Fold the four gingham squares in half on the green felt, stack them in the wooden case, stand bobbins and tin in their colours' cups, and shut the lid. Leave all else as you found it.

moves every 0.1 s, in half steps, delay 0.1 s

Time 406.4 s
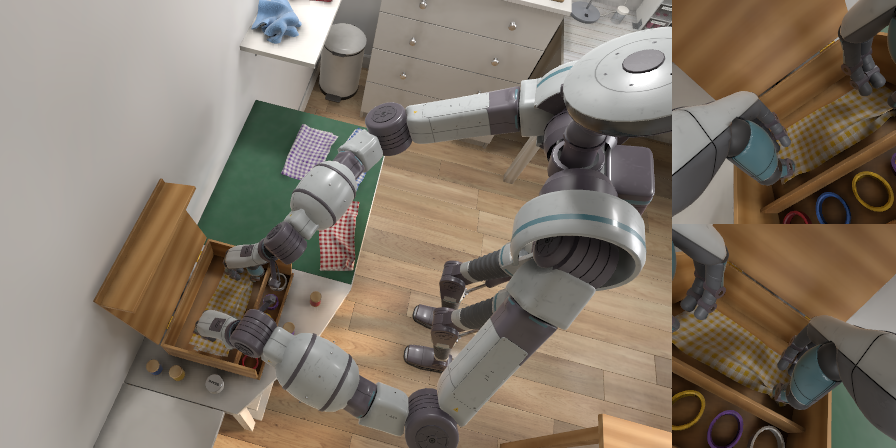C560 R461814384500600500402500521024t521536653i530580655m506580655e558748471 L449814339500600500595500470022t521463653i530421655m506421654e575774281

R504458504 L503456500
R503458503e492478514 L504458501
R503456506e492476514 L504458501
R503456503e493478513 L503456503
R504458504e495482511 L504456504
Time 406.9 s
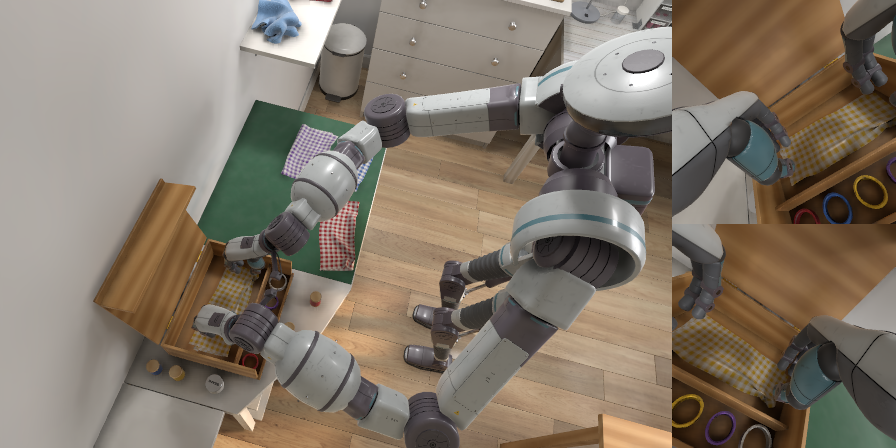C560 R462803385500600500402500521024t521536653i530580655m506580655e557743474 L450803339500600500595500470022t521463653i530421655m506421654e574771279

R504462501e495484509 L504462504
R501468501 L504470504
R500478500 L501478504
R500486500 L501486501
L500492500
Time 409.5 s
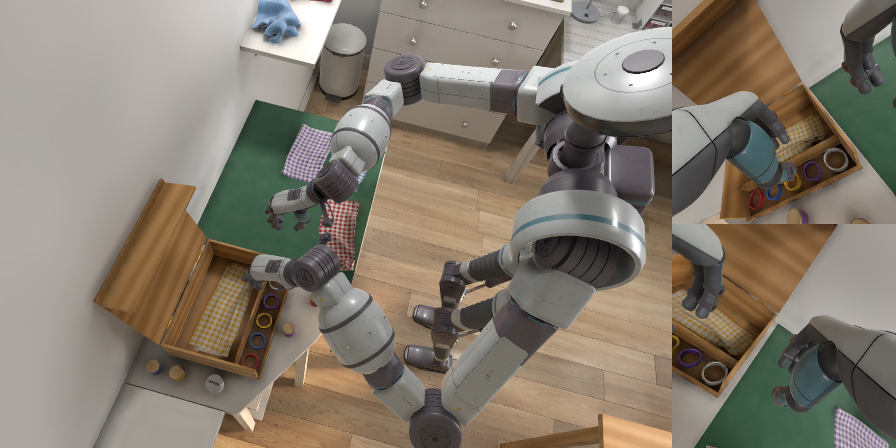C560 R493791415500600499401500516034t521531653i530585655m506585655e575742516 L483791370499600500597501476033t521469653i530415655m506415654e580779284

R549504541500498500500e536498549 L555506539
R549504539501496499500e538494547 L553504537499496499500
R549508539e539496546 L555508539
R549508539e542500543 L553506540500498500500
R550510537500498500500e543500544 L553510537500498500500
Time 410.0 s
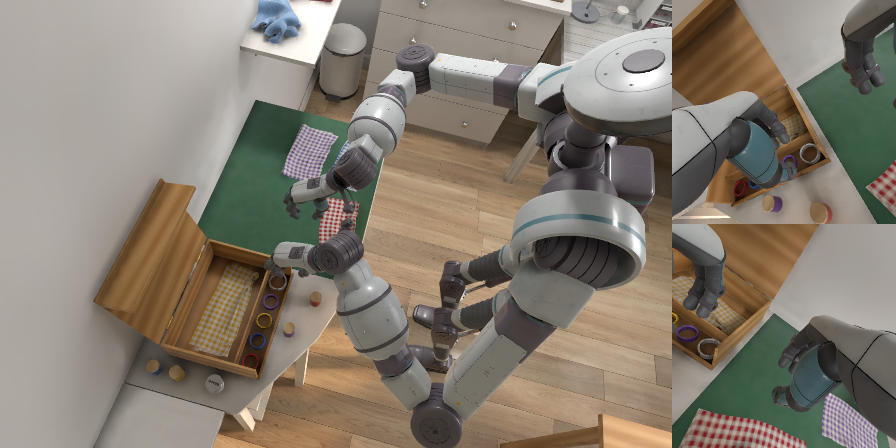C560 R505792425500600500401500514034t521531653i530585655m506585655e585742528 L497792380499600500598501479033t521469653i530415655m506415654e584784288

R549508536500496500500 L553508537
R549508536 L553510534499496499500
R547510534500498497500 L553508534
R546510533499498499500 L550508534
R546512533500496500500 L550510532500498500500
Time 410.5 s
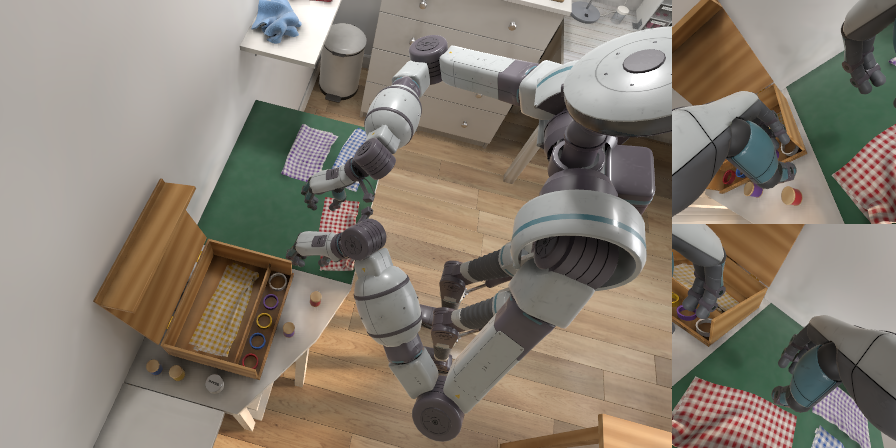C560 R518794434500600500401500512034t521531653i530585655m506585655e596742538 L511794389499600500598501481033t521469653i530415655m506415654e587790293

R546514533e543494536 L550514532500496500500
R546516530500496500500e543494533 L550518532500496500500
R543522530e546498530 L549524530
R542528529501498501500e550502529 L547528529501498501500
R543534527501498501500 L547534526501496501500
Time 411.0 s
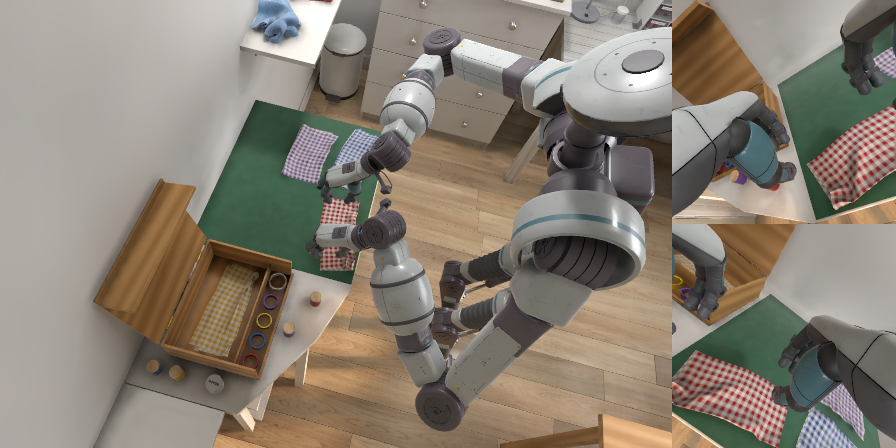C560 R529799443499600500400499509034t521531653i530585655m506585655e608742547 L523799397499600500599501483033t521469653i530415655m506415654e593795298

R542536526501496501500 L547536526
R541538523 L544538526499498501500
R537538525499498501500 L541538523499498501500
R530534521499498501500 L534532519e526512505
R524528515 L527528515501498501500e520508502
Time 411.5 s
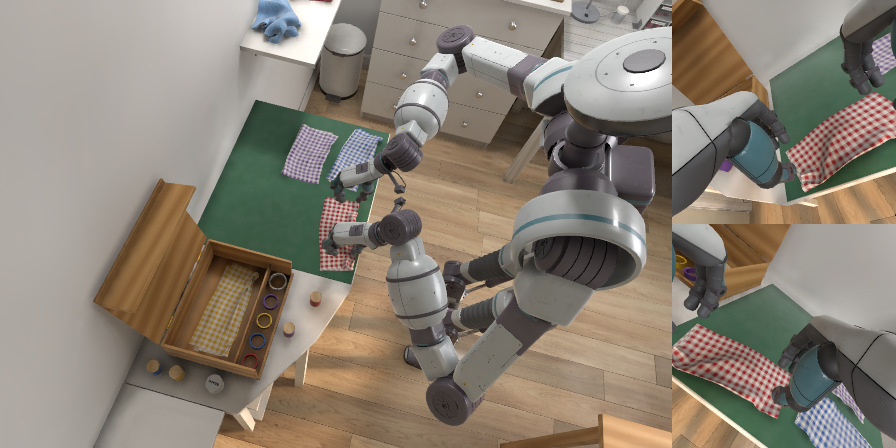C560 R540809450497600500400497506034t521531653i530585655m506585655e621744552 L535809404497600500599503486033t521469653i530415655m506415654e602800301

R519518510500498500500 L519520510e514506503
R513514507 L513514507e511504503
L507506504
hold
hold
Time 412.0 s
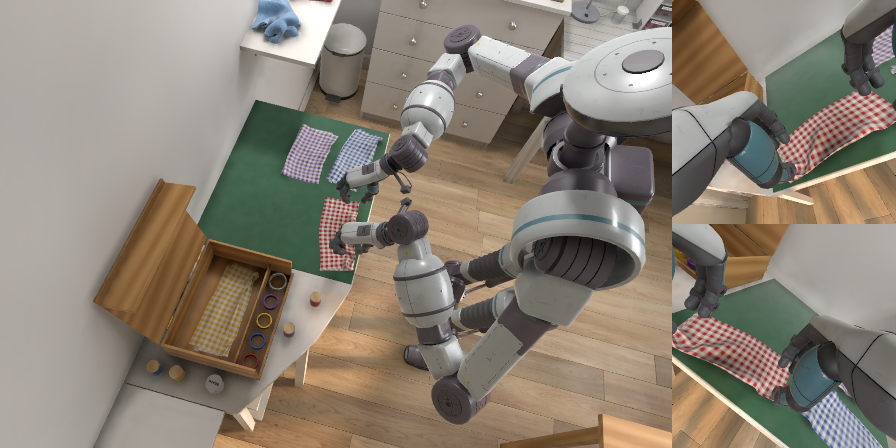C560 R543811451497600500400497505034t521531653i530585655m506585655e624744553 L538812406497600501599504487033t521469653i530415655m506415654e605801301

hold
R501504499t500501500i500499500m500499500 L500502497t500499500i500501500m500501500
R503506497 L501506496t500497500i500502500
R504512496 L504512493499498499500t500499500i500501500
R504516493 L504516493t500498500i500501500
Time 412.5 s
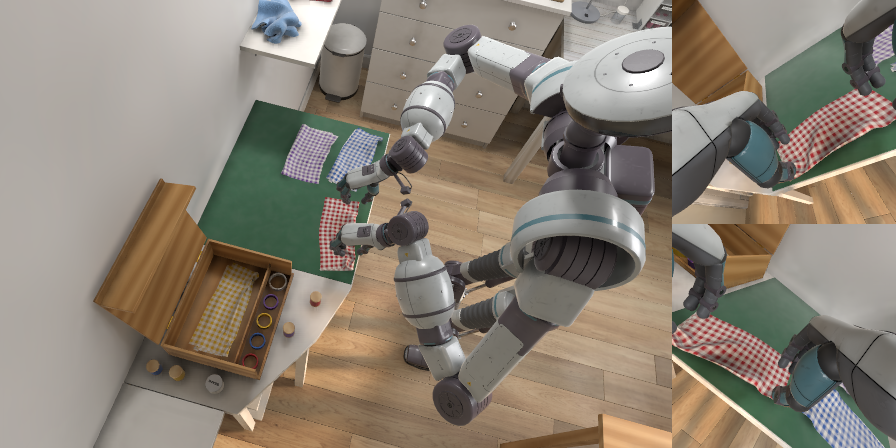C560 R543813451497600500400498505032t521532653i530584655m506584655e624745553 L538813405497600500599503487031t521467653i530416655m506416654e605801301

R504524493501500499500e494508494 L504520493500498497500t500501500
R504526493 L505524491
R503526494 L504528493500500497500
R503528494 L503530494
R500528497 L500528497
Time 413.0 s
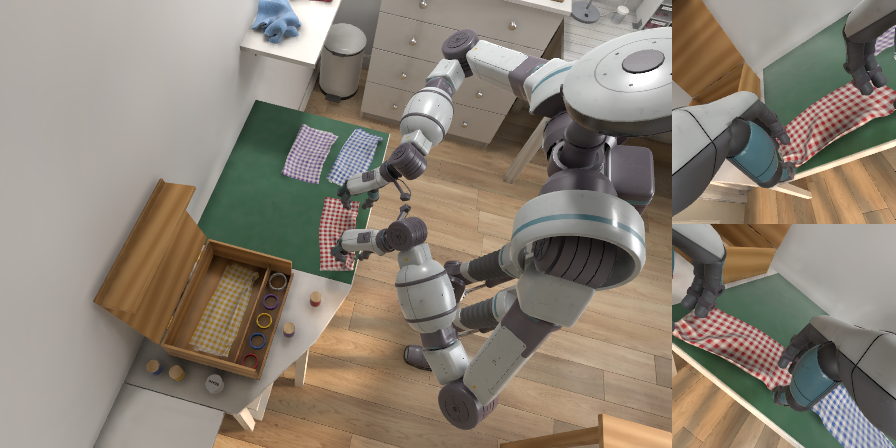C560 R544819449498600500400498505032t521532653i530584655m506584655e624748551 L539819403499600500599501488031t521468653i530417655m506416654e609800298

R500528497 L500528497
R500526500 L499528499
R497522500500500500500 L499524499
R499518501 L500518500
R500512500e496498499 L500512500e499498499
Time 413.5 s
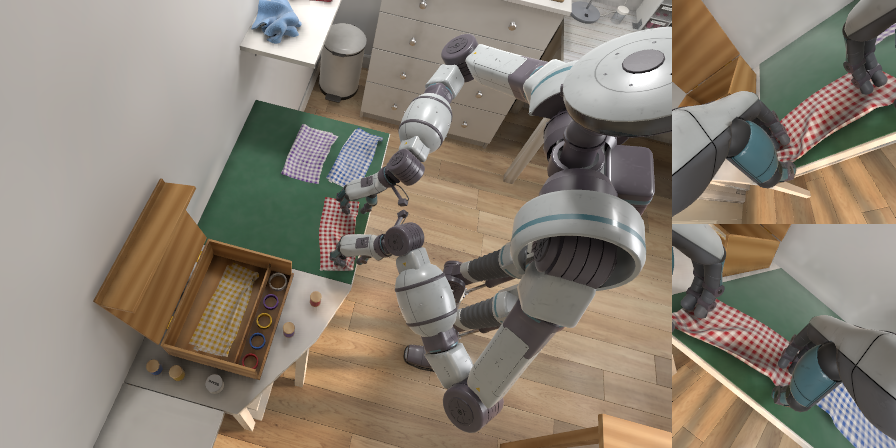C560 R544825449498600500400498505032t521532653i530584655m506584655e625751550 L539826403499600500599501488031t521468653i530417655m506416654e612800297

R500506500e494496500 Le496498499
Re497498500
L500502500
hold
hold
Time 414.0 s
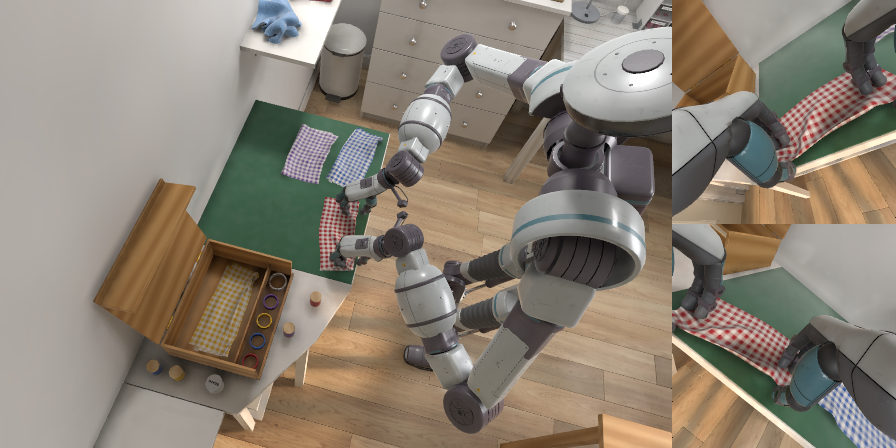C560 R544826449498600500400498505032t521532653i530584655m506584655e624751550 L539827403499600500599501488031t521468653i530417655m506416654e611800296

R500502500 L500502500
R500504500 L499504501
R500506500 L500506500
R500506500 L500506500
R500506500 L500506500
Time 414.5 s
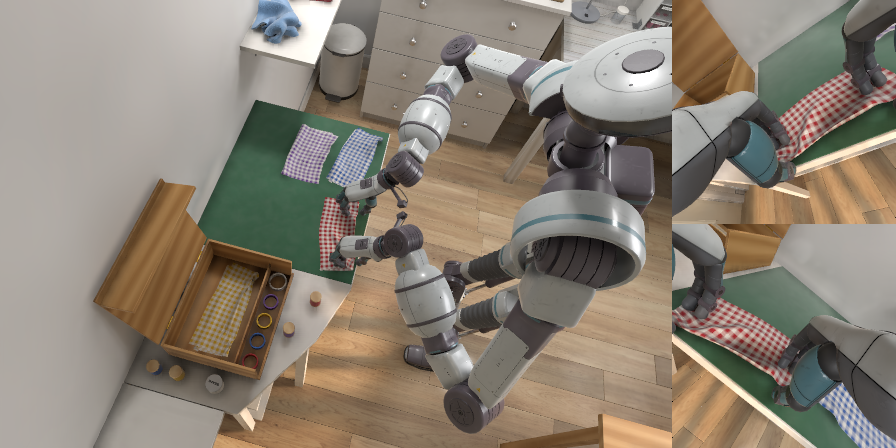C560 R544827449498600500400498505032t521532653i530584655m506584655e624751549 L539828403499600500599501488031t521468653i530417655m506416654e612800296

R500506500 L500506500
L500508500i500499500
hold
Lm500500501
hold
Li500498501
Rt501500501
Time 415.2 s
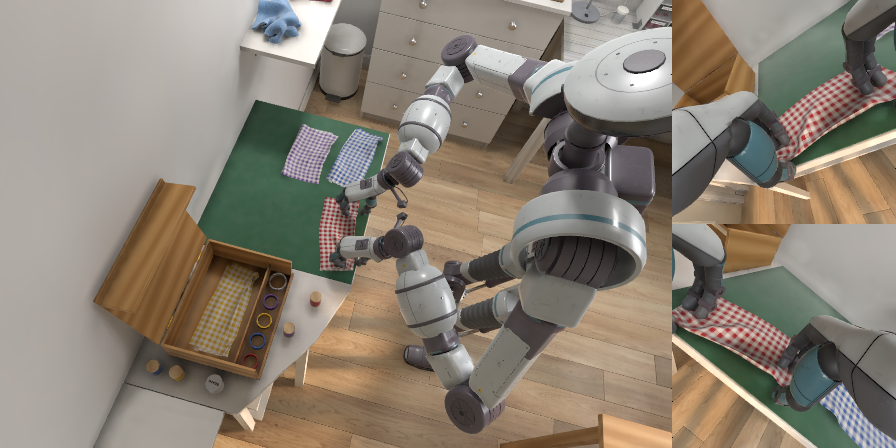C560 R544827449499600500400499505031t521532653i530584655m506584655e624751549 L539828403498600500599502488031t521468653i530417655m506416654e612800296

R500506500500500500500
R499506501500500497500
R499506501 Li501497500
R497504500500500497500t501499500
R499504501500500494500
Lm500499501
R500504500500500494500 Li500498501
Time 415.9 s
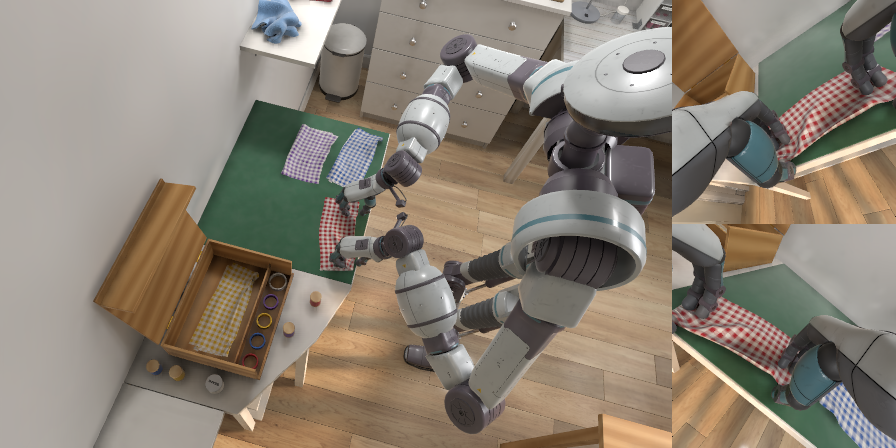C560 R544827449502600500400502505031t522532654i530584654m506584654e623751549 L539828403498600500599502488031t521468653i530416654m506417654e612800296

Rt499500499
Rm501500500
Rt499500500
Ri500499500 Lm501499501
hold
Li499499500
Rt500502500m499499501 Lt500499500i499501500m500501501
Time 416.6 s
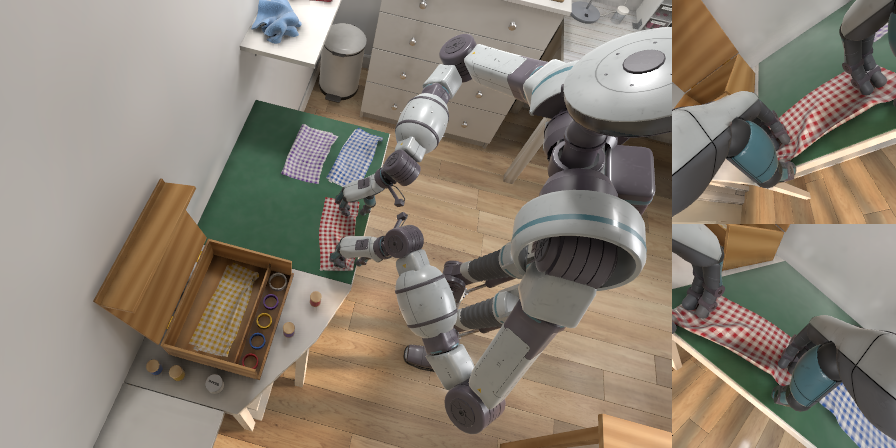C560 R544827449503600500400503505031t521532653i530584654m506584654e623751549 L539828403498600500599502488031t521468653i530416655m506417654e612800296

Rt500505500i500496500m499496500 L500506500t500496500i500505500m499505500
Rt500505500
Rt500505500i500495500m500495500 Lt500496500i500506500m500505500
Rt500505500i500495500m500496500 Lt500497500i500506500m500505500
Rt500505500i500494500m500495500 Lt500497500i500502499m500505500
Rt500505500i500494500m500495500 Lt500497500i500501499m500505500
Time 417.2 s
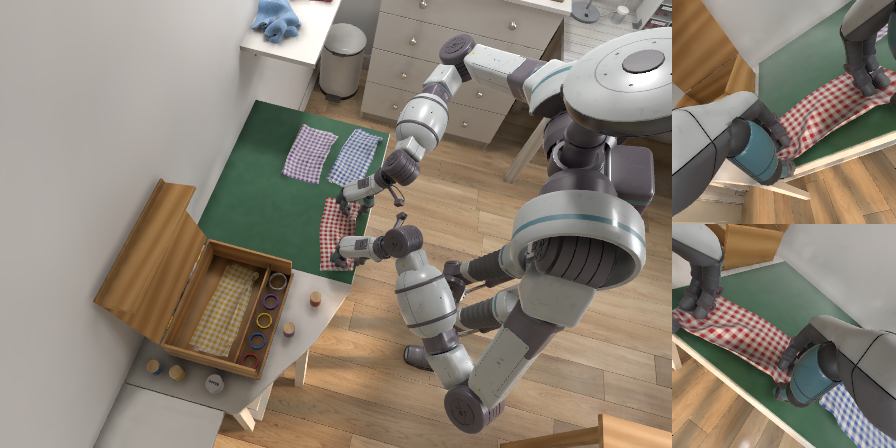C560 R543827449503600500400503505020t521539653i530581655m506578654e622750549 L539828403498600501599502488021t522463653i530420655m506423655e612800296

Rt500505500i500498499m500495500 Lt500496500m500505500
Rt500505500m500495500 Lm500502500
Rt500505500m500495500 Lt500496500m500499500
Rt500505500m500495500 Lt500498500i500502500m500501500
Rt500505500i500499500m500495500 L501504499t500495498i500504499m500502499
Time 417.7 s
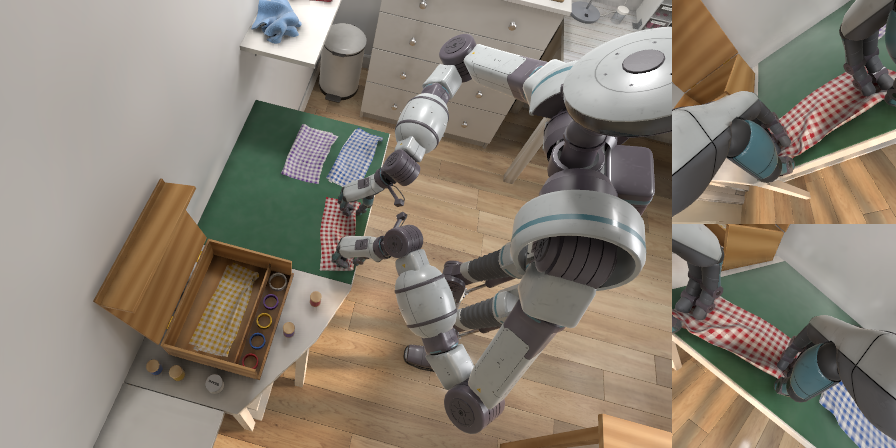C560 R543827449503600500400503505009t522546654i530580655m506570655e623751549 L539828403498600500599502488015t522460653i530421654m506426654e612800296

Rt500505500m500495500
Rt500505500m500494500 L500506500499498499500t500495499m500503500
Rt499507499m500497499 Li500502500
Rt500506498i500497500 Lt500495499
Rt500509497i500495499m501497498 Lt500494499i500502500
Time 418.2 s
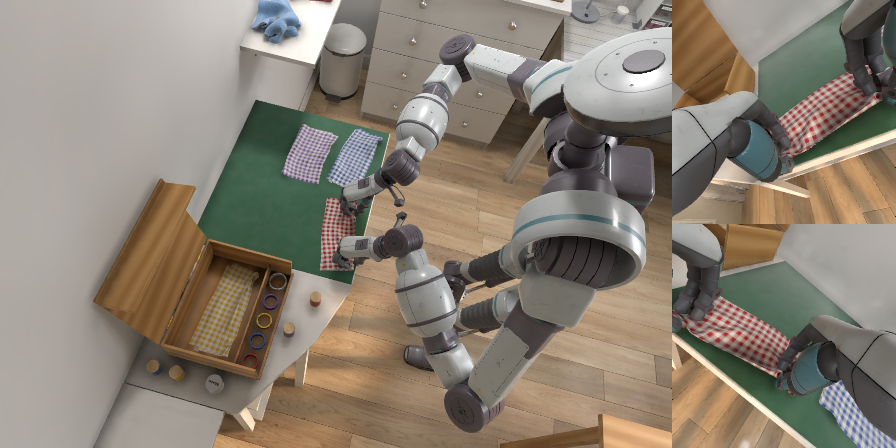C560 R544827449503600500400503505002t522551654i530579655m505567655e622750549 L539828403499600500599501488011t522459653i530424654m506430654e612800297

Rt500510496i500494498m501496498 Lt501492498i500504499m500502499
Rt500508497
Ri500496499
R500506500 Lm500501500
L497506500
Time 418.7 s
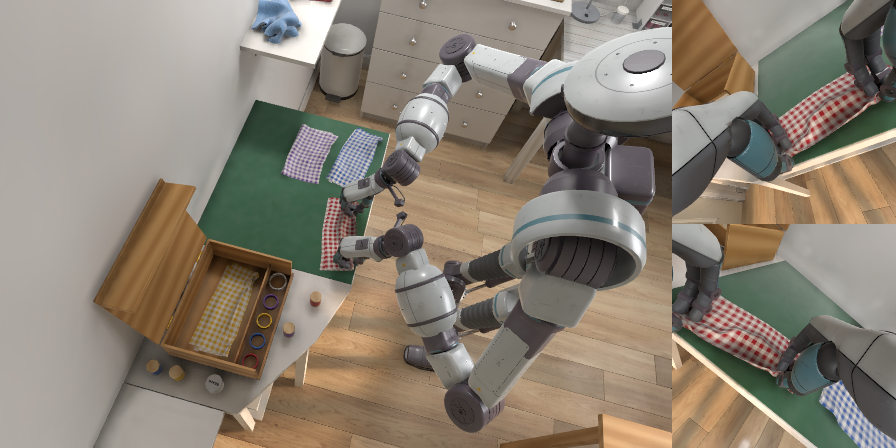C560 R544827449503600500400503505000t522554653i530575654m506567654e622751549 L540828403499600500599501488007t522457653i530428653m506432653e612800297

hold
Li500501500
Lt501493498
hold
hold
R500504500
L497504500
hold
R500506500 L497506500m500501500
hold
Lt501492498
Li500501500
L497504500
R500504500
L497506500
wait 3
L497504500
hold
L497502500
hold
hold
Li500501500
hold
L497504500
Li500501500m500501500
hold
hold
L497502500500500497500t501491498
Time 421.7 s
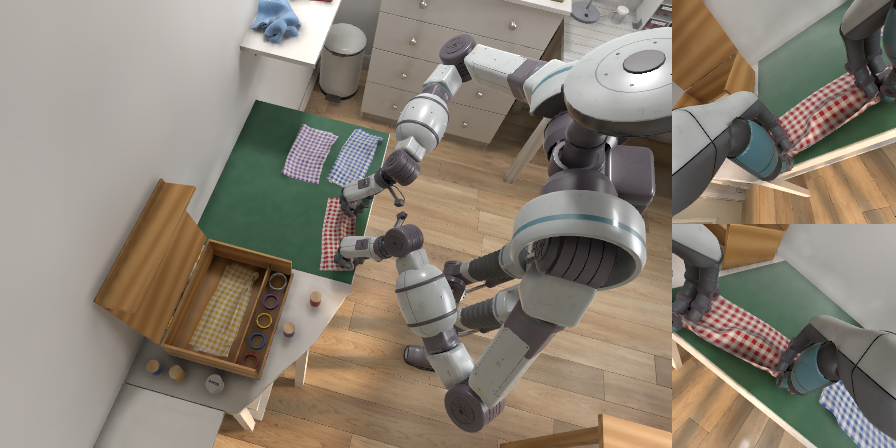C560 R544827449504600500400504505000t522554653i530575654m506567654e622751549 L540828403499600500599501488005t522457653i530429653m506433653e612800297

L497502500500502494500i500502500
L494502500500502492500
L494502500500500492500m500501500
L496502501500500492500t500496499i500501500
L499502501498500493500t500497499
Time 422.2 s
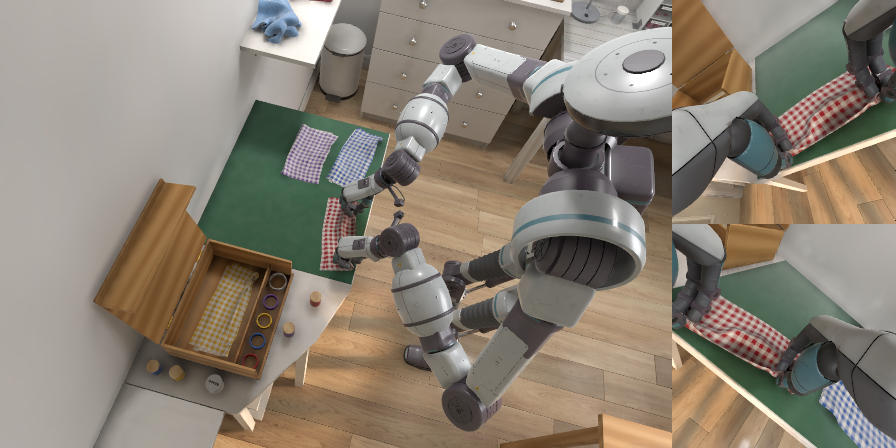C560 R544827449504600500400504505000t522554653i530575654m506567654e622751549 L539828403505600500599495488000t522452652i530430654m506433653e610800298

Lt500495499i500501499m500502500
hold
hold
Li500502500
hold
hold
Lt500495498m500502499
Li500502499
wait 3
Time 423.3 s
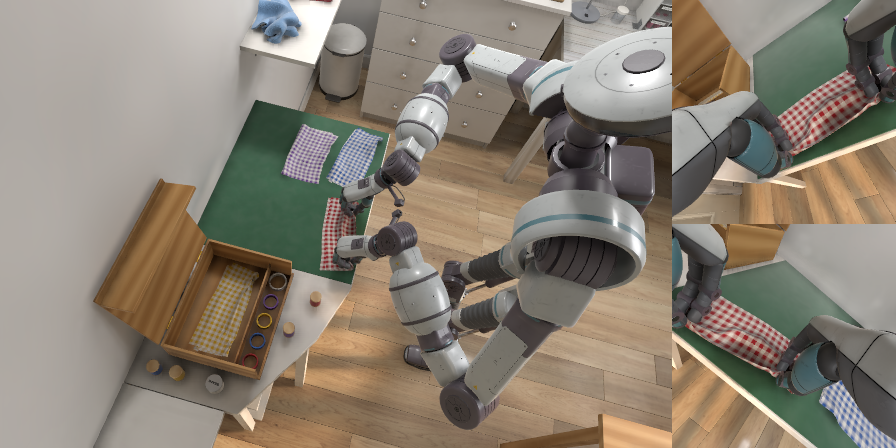C560 R544827449504600500400504505000t522554653i530575654m506567654e622751549 L539828403507600499599493488000t522451652i530431653m505434654e609801299

R500502500 L500500500
R500498500500502500500 L501496499m501502500
R499492499500502503500 L500490500500500503500t500495499
R497484500 L499484499501500504500t500498500i500500501
R497476500500502503500 L497478500500500506500t499500500i500499501m500501500
R496472501500502503500 L497472500500500506500
R496470499500502503500 L497470500502502507500t499499500
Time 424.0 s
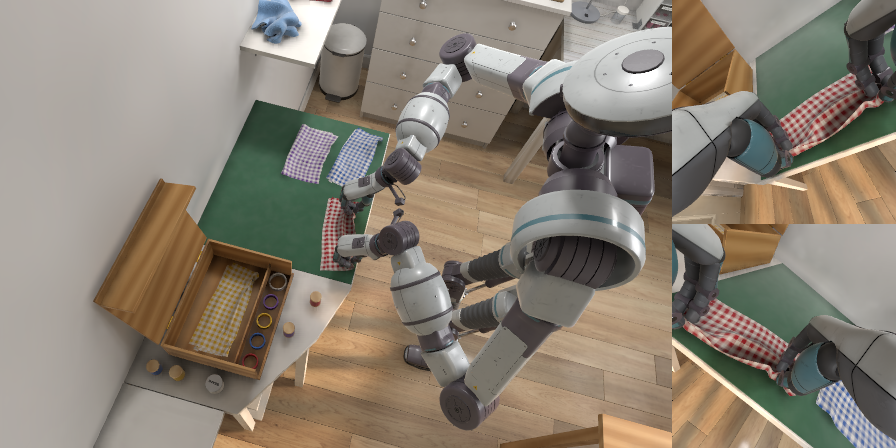C560 R543823449502600500400502507000t522555652i530575654m506566654e623750550 L539824403504600499599496488000t522451652i530430654m506434654e609800299

R494468500500502506500 L494468500502502507500
R492468500e494486506 L492468500500502506500t500499500
R490468502501500504500 L490466502500500506500i500501500m500501500
R487466502501500504500 L487466502e477496503
R487468502 L486466503500500503500t500499500
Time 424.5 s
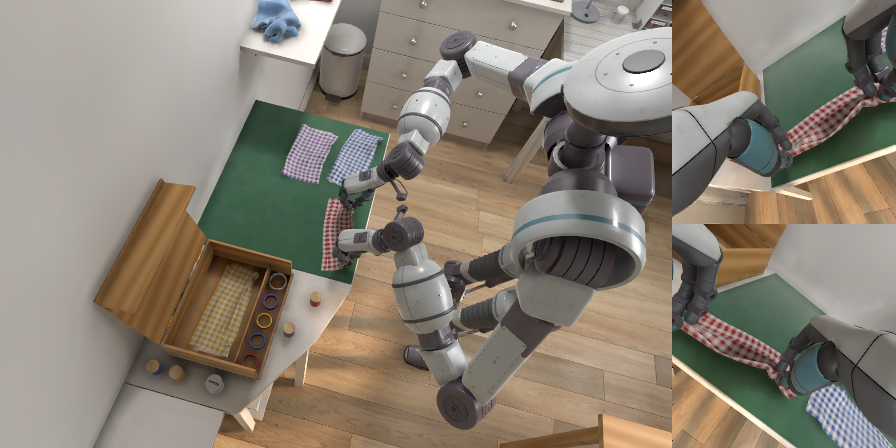C560 R541815449498600500400498508000t522555652i530575654m506566654e621747551 L537815403498600500599502487000t522451652i530430654m506434655e606800299

R486468503500502503500 L482466502500502503500m500502499
R486470503500502503500 L483466503501502504500
R486470503500502506500 L482468502t500498499
R486468503 L483466503500500506500
R486468503501502504500e489484503 L483468503500502506500i500501500
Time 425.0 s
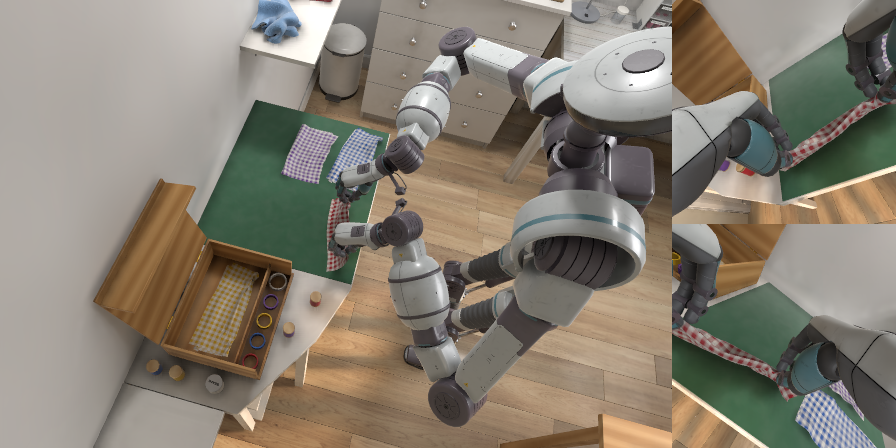C560 R537807450494600501401494509000t522555652i530575654m506566654e620745551 L532807404495600501599505486000t522451653i530431654m506435654e600799301

R484470502501502504500 L483470503
R484472502500502506500 L482470502501502504500
R484472502 L480470503501502504500
R485470505501502504500 L480470503500502506500
R483470503501502504500 L480470503500502506500
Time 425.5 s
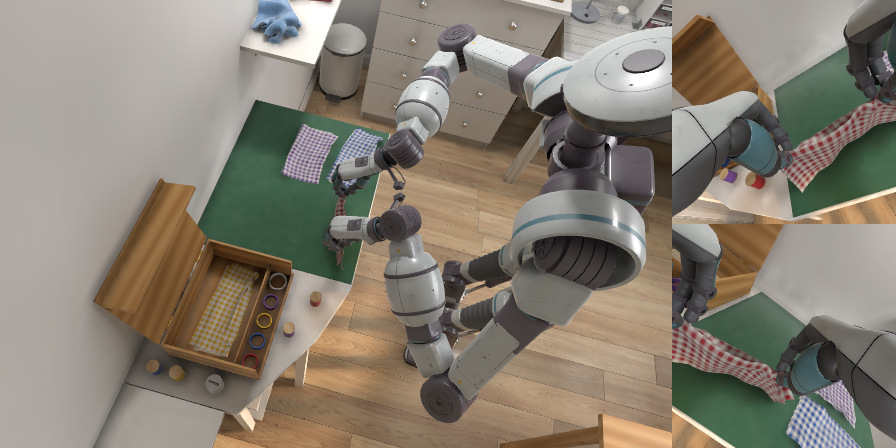C560 R533799450491600501401491510000t522555652i530575654m506566654e617742551 L527799405491600502598509484000t522451652i530431654m506435654e594798303

R483472503500502506500 L480472503
R484474502 L480474503501502504500e475492503
R489478503500502503500 L483478503
R490482502500502503500 L487484502500502503500
R493488502e492490500 L492488503
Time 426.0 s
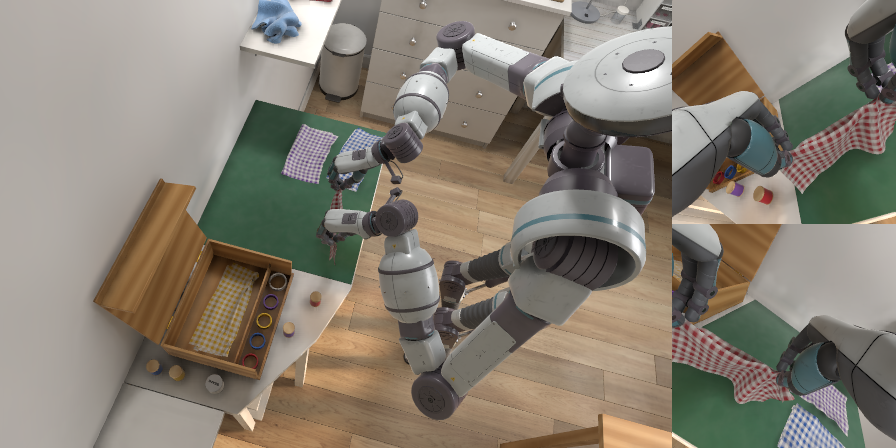C560 R529793451487599502402487512000t522555652i530575654m506566654e616740551 L522792405488599502598513483000t522451652i530431654m506435654e589797304

R494492500 L493492502500502503500
R497496500501500501500
hold
hold
hold
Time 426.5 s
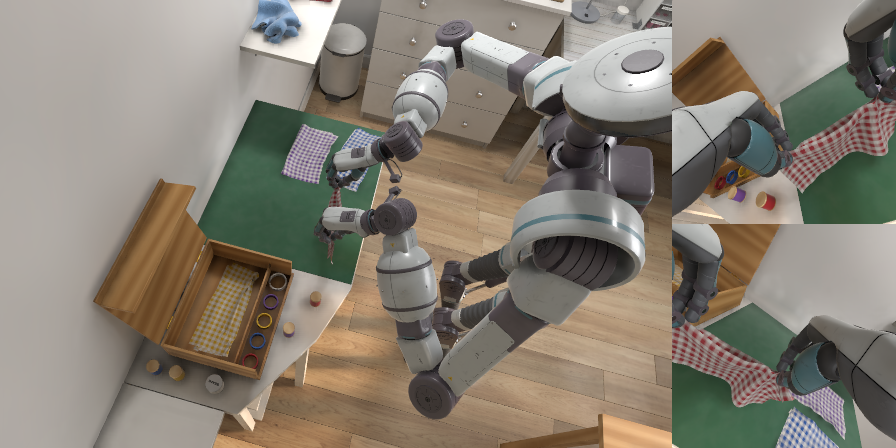C560 R528791451486599502402486512000t522555652i530575654m506566654e615739551 L521791406486599503597514482000t522451652i530431654m506435654e588796304

hold
hold
hold
hold
hold
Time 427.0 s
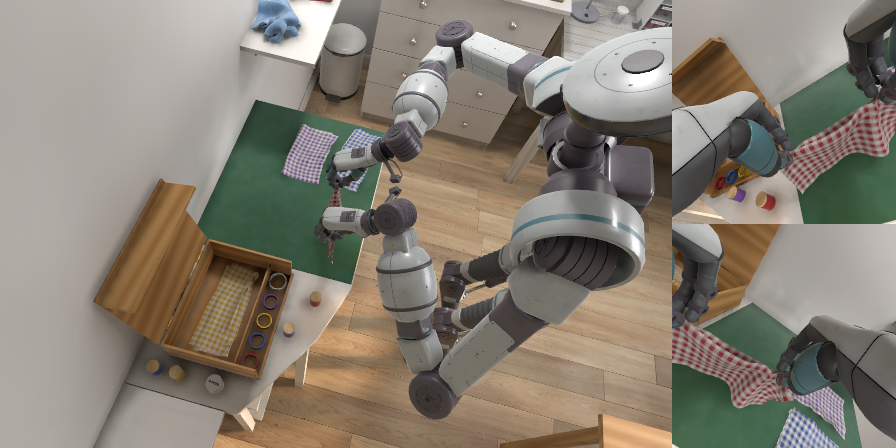C560 R528791451486599502402486512000t522555652i530575654m506566654e615739551 L521791406486599503597514482000t522451652i530431654m506435654e588796304

hold
hold
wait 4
L500498500
R497496500 L499494499
R496490499 L496490499
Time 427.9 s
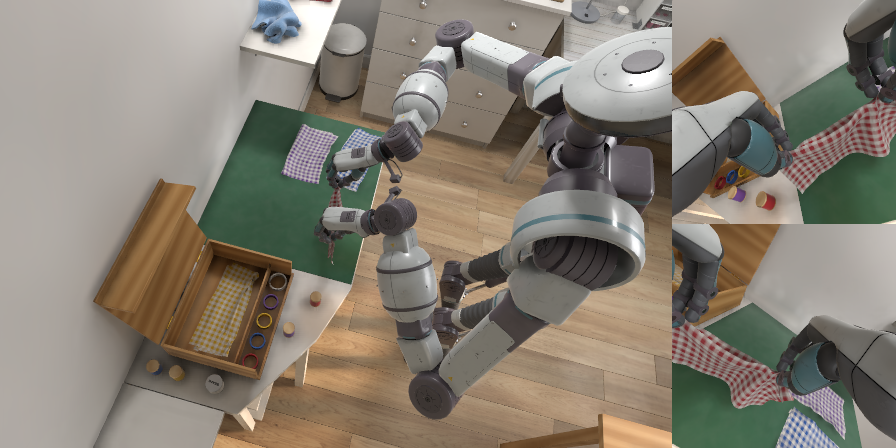C560 R528791451486599502402486512000t522555652i530575654m506566654e615739551 L521790405486599503597514482000t522451652i530431654m506435654e588796304

R491480497499502501500 L491482497
R490474496 L489476495
R486466492500502503500 L483468492500502503500
R483462489 L480462489
R480462483500502503500 L476460485500502503500
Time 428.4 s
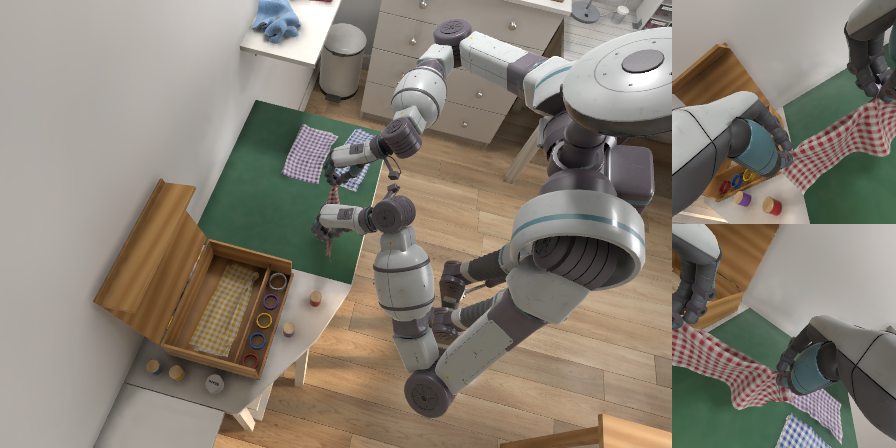C560 R525784450484599502402484514000t522555652i530575654m506566654e611738550 L518784404485599503597515481000t522451652i530431654m506435654e584794305

R477462483500502503500e466486487 L474464484500502503500
R477468481e463488484 L473468482501502504500
R474472481501502501500e463490481 L473472479
R474478475501502501500e463498475 L471478475501502501500
R470478474500504503500e460498472 L467480474501504501500
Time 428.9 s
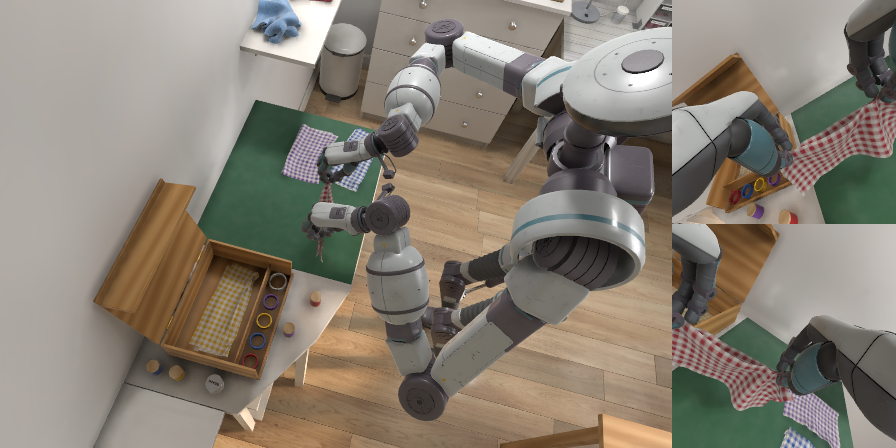C560 R519776445483598503403483515000t522555652i530575654m506566654e602735546 L511776399483598504596518480000t522451652i530431654m506435654e579790302

R470482468 L465482470
R467484465 L465482467500502503500
R467482462501502501500 L464482465500502503500
R465484461 L464486463e494474463
R467488460500502503500 L462488461501502501500e496476463
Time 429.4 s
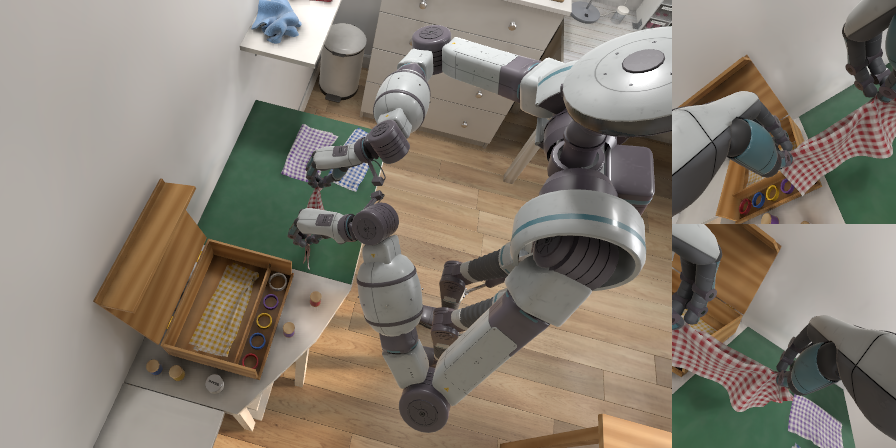C560 R511771436482598503403482517000t522555652i530575654m506566654e591736537 L502771391482598504596519477000t522451652i530431654m506435654e577785294

R467490457500502503500e455498460 L464490460501502501500
R469494457e457500458 L465494458
R469494457501502501500e458500457 L468494458499502501500
R472498457e462504458 L471500458500502500500
R474498458499502501500e465502458 L471498458501502501500
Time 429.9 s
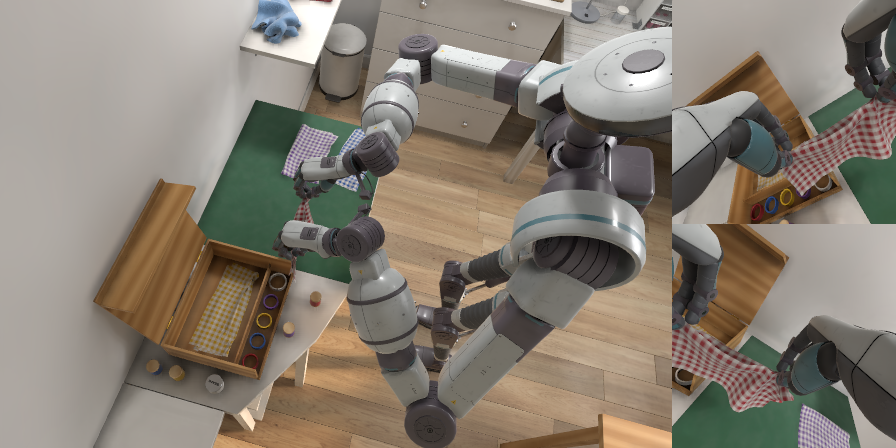C560 R503770425481598504404481519000t522555652i530575654m506566654e580736526 L493770380481598505595519476000t522450652i530431654m506435654e578780286

R475498457499502501500e467502460 L472500457
R476500455 L474500455
R475500454 L472500454500502500500
R475500454500502500500 L474500452
R475500454 L474500452
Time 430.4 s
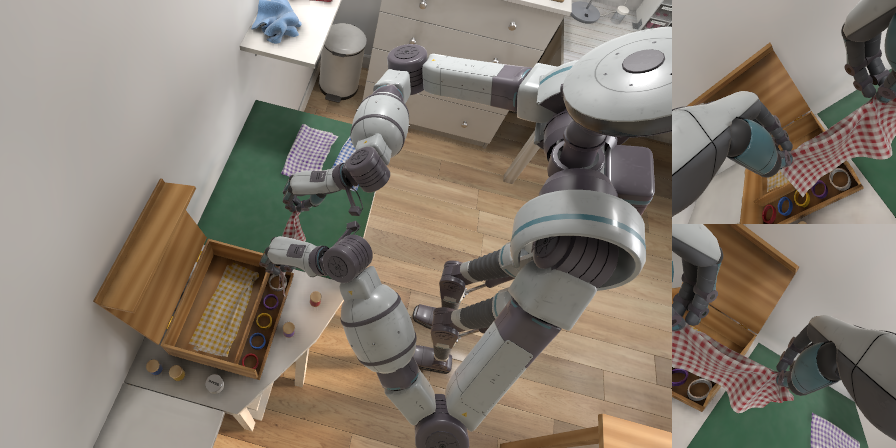C560 R497769413481598504404480520000t522555652i530575654m506566654e572737515 L486770369481598505595519474000t522450652i530431654m506435654e582775277

R476500452e468498453 L475502454
R478500451e469496454 L475500454
R476500452e471496452 L474500452499502501500
R476502452500502500500e474500452 L475500451
R478500454e475500451 L475502451500502500500
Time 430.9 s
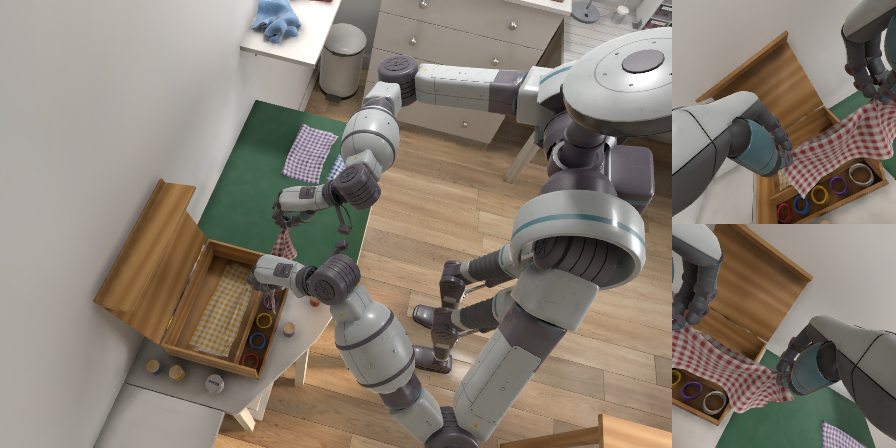C560 R491770401481598504404481521000t522555652i530575654m506566654e564737503 L480770356481598505594520473000t522450652i530431654m506435654e585770270

R478500454e476498452 L475500454
R476500452e478498454 L476500452
R475504451e479500449 L476504452
R476508450e481502448 L475508448
R475516448499502501500e483504448 L473514447
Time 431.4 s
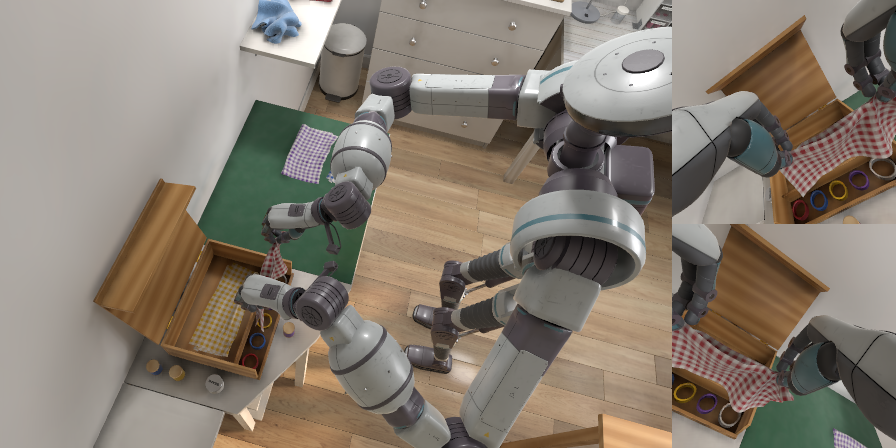C560 R485770389481598504404481521000t522555652i530575654m506566654e559737490 L474770344481598505594520473000t522450652i530431654m506435654e589766265

R476522450 L475522448
R478526457 L476526455t500498500
R482528466 L481530465
R487532476 L485532478
R490536487 L490536487
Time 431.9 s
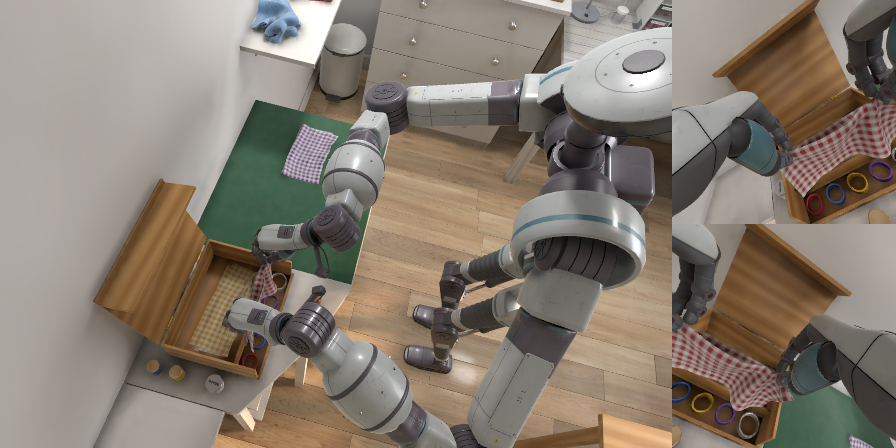C560 R480777378481598504405481522000t522555652i530575654m506566654e557740479 L468777334481598506594519473000t522450653i530431654m506435654e593765262

R493544493e503514491 L491542492
R493546496 L493546496
R494544497 L494544497500502500500
R496538499 L496540499
R499528499 L497528500
